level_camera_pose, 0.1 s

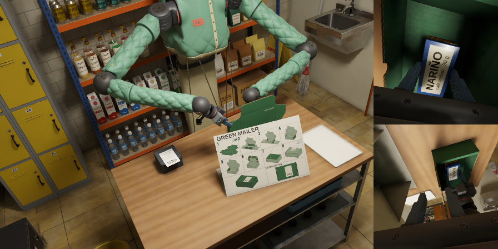R 53 1043 1291, 57 78 26, -35 -5 94, 37. L 193 1204 1432, 0 100 0, 35 0 -94, 55. Base. Camera 2058, -9 62 78, 99 15 0
R513761573557578526465495594037 L548801608500600500535500406055 B500500500

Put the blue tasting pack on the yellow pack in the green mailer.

R513761573557578525465495594037 L549803608500600500535500406052
